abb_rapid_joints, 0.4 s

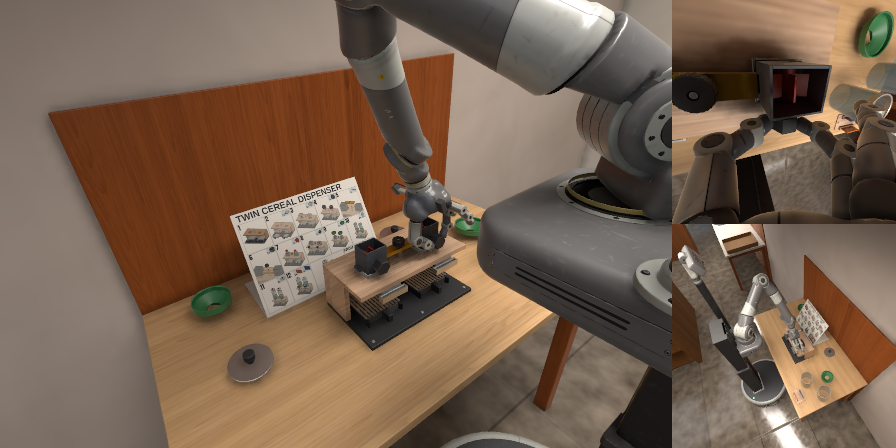R joints -45 55 -45 130 47 22 46, 439 -84 192, -2 -37 -93, -1 -93 37, 29, tips 0 -27 175, 30 99 175, 0 25 177, -30 95 176. Torso joints 920. Base. Camera -93 524 678, 76 -44 -48, -54 -84 -8
MoveAbsJ [-45.2,55.0,-45.3,129.9,47.4,21.9,45.8], vmax, fine, tool0;
g_MoveTo 28.8;
Set_thumb [0.0,-26.9,174.8];
Set_index [30.3,98.7,175.1];
Set_middle [0.0,25.3,177.2];
Set_ring [-30.3,95.0,175.9];
Set_torso [920.0];
Set_base [0.0,0.0,0.0];

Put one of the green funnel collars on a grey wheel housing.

MoveAbsJ [-45.2,55.7,-45.8,128.6,46.6,23.1,46.1], vmax, fine, tool0;
g_MoveTo 14.2;
Set_thumb [0.0,-10.0,168.9];
Set_index [30.3,99.1,175.0];
Set_middle [0.0,-1.9,166.9];
Set_ring [-30.3,94.7,176.1];
Set_base [-0.1,0.0,0.0];
